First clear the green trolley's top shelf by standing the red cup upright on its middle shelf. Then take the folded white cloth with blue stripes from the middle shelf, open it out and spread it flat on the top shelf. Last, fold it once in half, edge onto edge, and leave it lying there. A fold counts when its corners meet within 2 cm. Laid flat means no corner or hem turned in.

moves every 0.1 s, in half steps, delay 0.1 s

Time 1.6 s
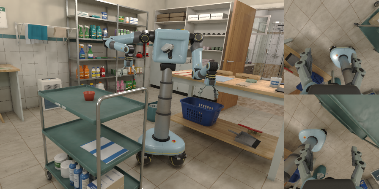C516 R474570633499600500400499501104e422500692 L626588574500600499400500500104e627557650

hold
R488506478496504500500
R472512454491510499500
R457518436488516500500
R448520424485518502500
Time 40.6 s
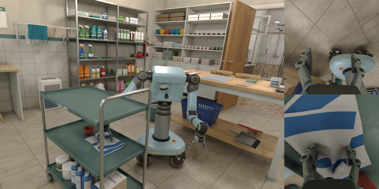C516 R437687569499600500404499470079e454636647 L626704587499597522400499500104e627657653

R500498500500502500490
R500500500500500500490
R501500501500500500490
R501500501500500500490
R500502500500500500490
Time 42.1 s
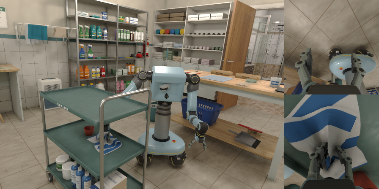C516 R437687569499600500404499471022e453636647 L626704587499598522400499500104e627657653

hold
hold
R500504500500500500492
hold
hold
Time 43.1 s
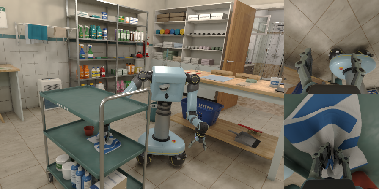C516 R437687569499600500404499471003e453636647 L626704587499597522400499500104e627657653

hold
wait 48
R504492504
R510480507
R519472512494500503500
R526470519489500509500
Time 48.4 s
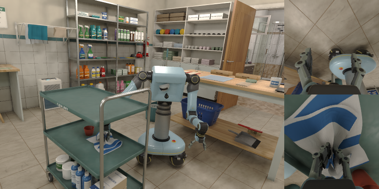C516 R439684570499600499404499471003e453636648 L626704587499597522400499500104e627657653

R533476526482500516500
R541480532476500519500
R550482537476502516500
R556482543478504512500
R559482546480504509500
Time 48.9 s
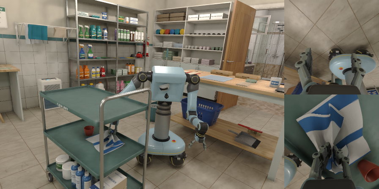C516 R452678580483596478406477475003e448637669 L626704587499597522400499500104e627657653

R560482547482504507500
R560484544483504503500
R559488546486504503500
R559490549490506502500
R559492549494508497500
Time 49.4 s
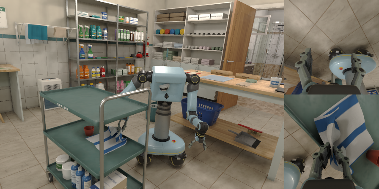C516 R468674592477591465406470483003e453642684 L626704587499597522400499500104e627657653

R560494547496508496500
R559496546496506496500
R550494540496506496500
R539496532
R521500518500502497500
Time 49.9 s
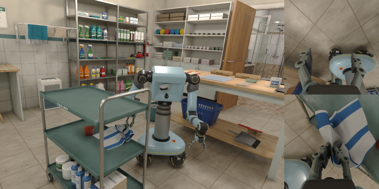C516 R482672604478590462404472489003e473651695 L626704587499597522400499500104e627657653

hold
hold
hold
R500498500
hold
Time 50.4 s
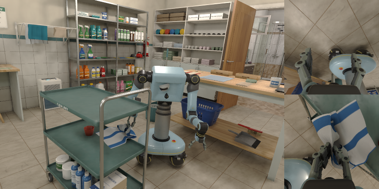C516 R483672604479590463404473490003e474652696 L626704587499597522400499500104e627657653

hold
hold
hold
hold
R500494500 L500494500
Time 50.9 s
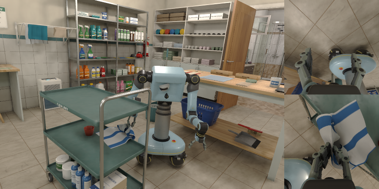C516 R483672604479590463404473490003e474652696 L626704587499597522400499500104e627657653

R500484500499500501500e504490501 L500484497e499486499
R500474500e509480503 L500474497e499472499
R500466500e509470503 L500466500e499462501
R500462500e507466501 L500462500500500500500e499458501
R500454500e504464499 L500452500e500454500
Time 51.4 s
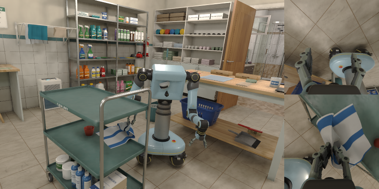C516 R483665604479590462404473490003e475646696 L626696586499598522400499500104e627650653

R500446500e501462493 L500444500e500454500
R500450500e504462496 L500450500e500454500
R500454500e506462500 L500456500e499454501
R500458500e507462501 L500460500500500500500e499454501
R500458500e507462501 L500458500e499454501
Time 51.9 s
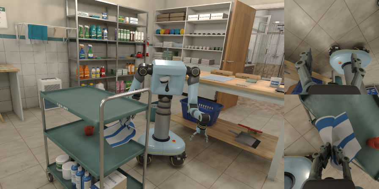C516 R483651604479590462404473490003e476635694 L626683586499598522400499500104e627637653

R501460501e507462504 L500460500e500454503
R501458501e507462504 L500460500e500454503
R500456500e506460503 L501456501e500454503
R500456500e504460501 L500454503e500454503
R501458501e506460503 L499458501e499454501
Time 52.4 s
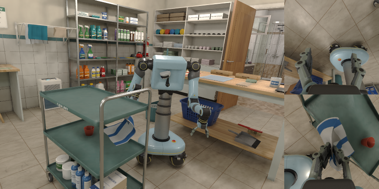C516 R483641604479590462404473490003e478627695 L626672586499598522400499500104e627626653

R501458501e506460503 L500460500e499454501
R500460500e506460503 L500460500e500454500
R500458500e504460501 L501458501e500454500
R500458500e504460501 L500458500e499454501
R500458500e504460501 L500458500e500454500
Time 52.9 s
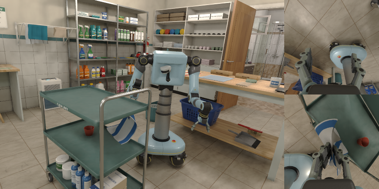C516 R483629604479590462404473490003e480614695 L626660586499598522400499500104e627611653

R500458500e504460501 L499458501e499456501
R501458501e504460501 L500460500e499456501
R501458501e503460503 L501460501e500456500
R500460500e503460503 L501458501e500456500
R499458501e501460501 L500458503e500456500
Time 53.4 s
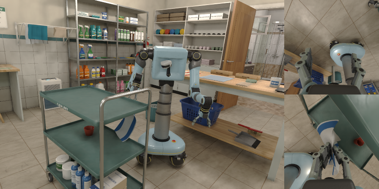C516 R483618604479590462404473490003e481603695 L626649586499598522400499500104e627599654

R499460501e503460503 L499462501e500456500
R500462500e504460501 L499462501e499456499
R501466501e506460503 L500464500e500456500
R501472501e507462507 L501472501e500456500
R501480501e506472506 L501482501e500470500
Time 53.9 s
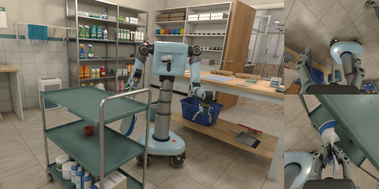C516 R483609604479590462404473490003e482594696 L626640586499598522400499500104e627589654

Re501488501
R500496500 L499498501501500499500
hold
L500496500500500500500
hold
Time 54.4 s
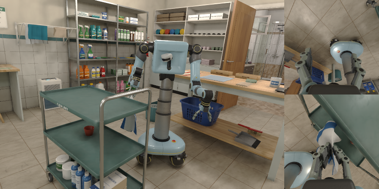C516 R483607604479590462404473490003e483591696 L626638586500597522400500500104e627585654

hold
hold
hold
hold
hold
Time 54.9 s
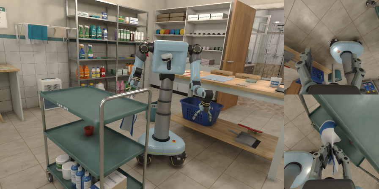C516 R483607604478590462404473490003e483591696 L626638587500597522400500500104e627585654

hold
hold
hold
hold
hold
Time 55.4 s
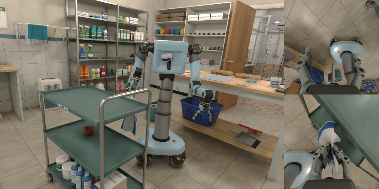C516 R483607604478590462404473490003e483591696 L626638587500597522400500500104e627585654

hold
hold
hold
hold
hold
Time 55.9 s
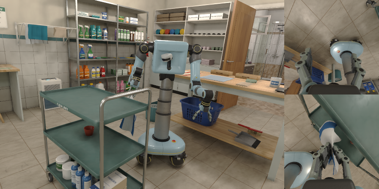C516 R483607604478590462404473490003e483591696 L626638587500597522400500500104e627585654

hold
hold
hold
hold
hold
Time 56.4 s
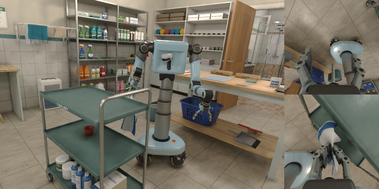C516 R483607604478590462404473490003e483591696 L626638587500597522400500500104e627585654

hold
hold
hold
hold
hold
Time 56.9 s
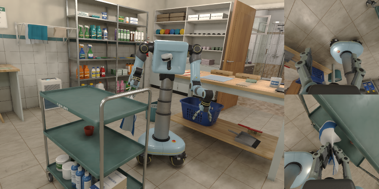C516 R483607604478590462404473490003e483591696 L626638587500597522400500500104e627585654

hold
hold
hold
hold
hold
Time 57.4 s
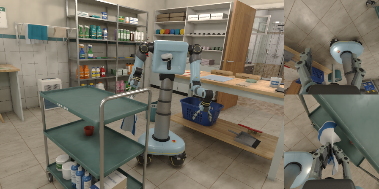C516 R483607604478590462404473490003e483591696 L626638587500597522400500500104e627585654

hold
hold
hold
hold
hold
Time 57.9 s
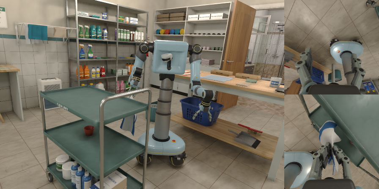C516 R483607604478590462404473490003e483591696 L626638587500597522400500500104e627585654

hold
hold
hold
hold
hold
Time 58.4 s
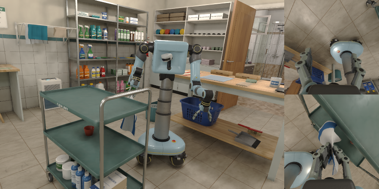C516 R483607604478590462404473490003e483591696 L626638587500597522400500500104e627585654

hold
hold
hold
hold
L500498500
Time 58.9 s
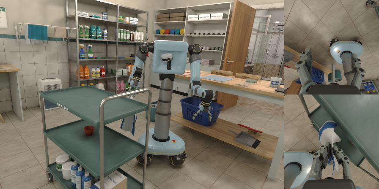C516 R483607604478590462404473490003e483591696 L626638587500597522400500500104e627585654

R500492500e500492500 L500492500e500492500
R500482500e500482500 L500480500e500480500
R500470500e500470500 L500470500e500468500
R500460503e500462500 L500460500e500460500
R501450501e499458496 L500450500e500456500
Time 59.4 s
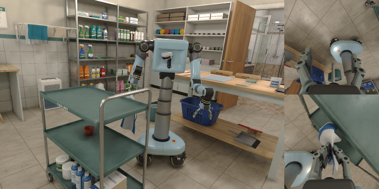C516 R483601604479590462404473490003e483585696 L626632586500597522400500500104e627579654

R500448500e500458494 L500448500e500456500
R500452500e499458496 L500452500e501456501
R500456500e500458500 L500458500e501458501
R500462500e503460503 L501462501e501458501
R501462501e503460503 L501462501e501458501
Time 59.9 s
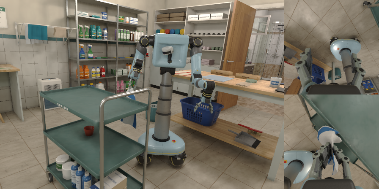C516 R483588604479590462404473490003e483573695 L626619586500597522400500500104e627567654

R501458501e501460501 L500460500e501458501
R499456501e500460500 L499458501e500458500
R500462500e501460501 L499460501e500458500
R500462500e501460501 L500462500e500458500
R500458500e500460500 L500460500e500458500
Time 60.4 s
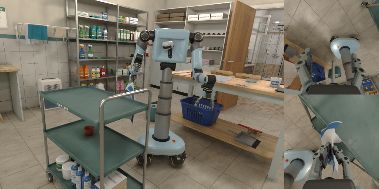C516 R483577604479590462404473490003e483562695 L626608586500597522400500500104e627556654

R500460500e500460500 L500460500e501458501
R501460501e500460500 L501458501e501458501
R500460503e501460501 L501460501e501460501
R499460501e500460500 L500462500e500460500
R500466500e503460503 L499466501e500460500
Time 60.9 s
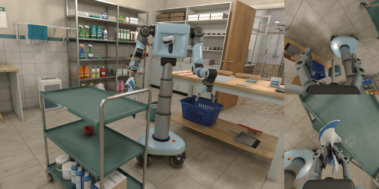C516 R483566605479590462404473490003e483551696 L626597586500597522400500500104e627544654

R500476500e504462507 L499474501e500462500
R501488501e503478506 L500488500e500478500
hold
R500498500 L500498500
hold
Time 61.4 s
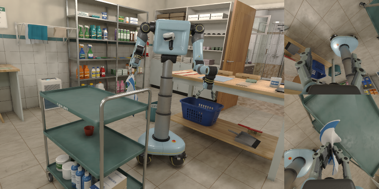C516 R483563604479590462404473490003e484547697 L626594586500597522400500500104e627539654

hold
hold
hold
hold
R500502500506494503500
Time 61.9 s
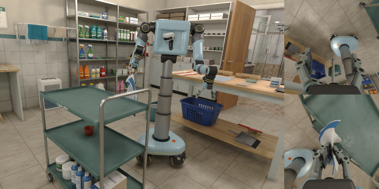C516 R483563604479590462404473490003e484547696 L626594586500597522400500500104e627539654

R500506500511488508500
R500508497517484514500
R501512499520480517500
R501512499521478515500
R500512497521478515500
